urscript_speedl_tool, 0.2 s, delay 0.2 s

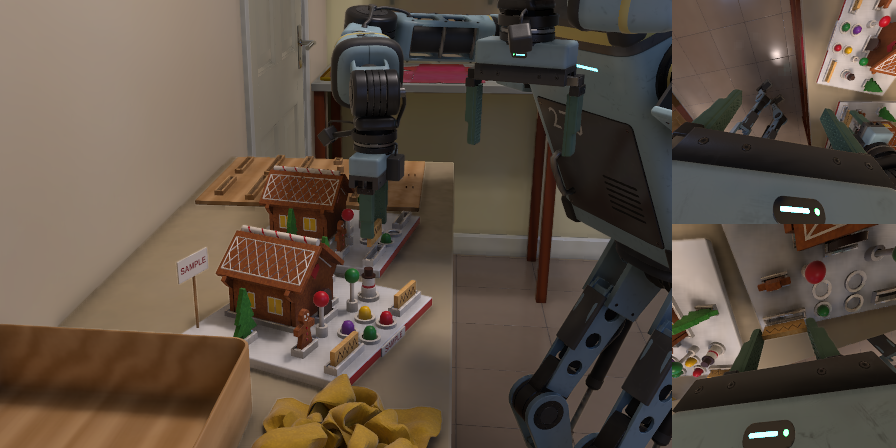R 55 426 1184, 0 100 1, 33 0 94, 60. L 224 236 956, 0 100 0, -85 0 52, 110. Base. Camera 501, 0 34 94, 100 1 0

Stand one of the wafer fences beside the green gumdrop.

speedl(in_tool([0.000, 0.001, 0.004, 0.00, 0.00, 0.00]), a=5) # right
rq_move(118) # right
speedl(in_tool([0.000, 0.000, 0.000, 0.00, 0.00, 0.00]), a=5) # left
rq_move(0) # left
set_base([0.000, 0.000, 0.00])
